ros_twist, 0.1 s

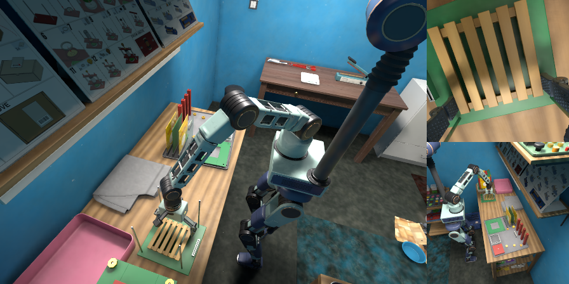R 421 385 13, -4 2 -100, 100 -6 -4, 138. Base. Camera 209 768 928, 16 -71 -68, -96 -28 7

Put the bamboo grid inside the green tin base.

twist: {linear: {x: 0.009, y: -0.002, z: 0.011}, angular: {x: 0.01, y: 0.15, z: 0.00}}
gripper: {position: 0.138}
cmd_vel: {linear: {x: 0.000, y: 0.000}, angular: {z: 0.00}}
